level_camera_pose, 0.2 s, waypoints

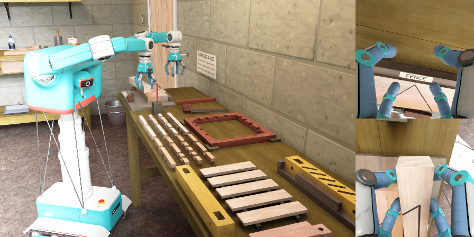R -174 386 1712, -4 100 0, -91 -4 41, 51, tips 0 -32 122, 32 0 122, 0 33 122, -32 0 122. L -22 374 2014, 0 100 1, 97 1 -26, 69, tips 0 41 123, 41 0 123, 0 -41 123, -41 0 123. Base. Camera 508, 0 31 95, 100 2 0
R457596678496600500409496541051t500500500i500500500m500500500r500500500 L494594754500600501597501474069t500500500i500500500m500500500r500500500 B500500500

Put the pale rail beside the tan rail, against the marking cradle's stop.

R456603680495600502411495545036t500526489i461496479m501460474r540496472 L494593754500600500597500474068i501500500
